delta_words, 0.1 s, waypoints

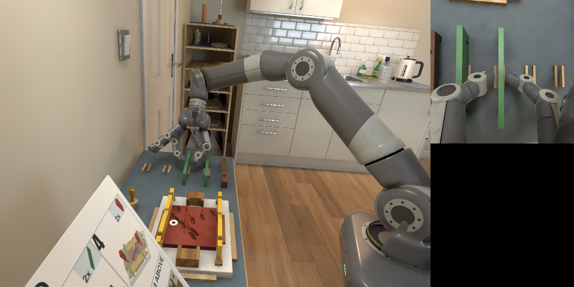R -62 423 830, -11 86 -50, -99 -9 6, 16, tips 0 -24 175, 30 121 161, 0 15 176, -30 120 161. Base. Camera 488, 3 40 92, 100 -8 0

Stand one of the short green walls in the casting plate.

R right 1 down 6 tipaway 0 open 8t500499501i500504497m500508502r500504497 B500500500
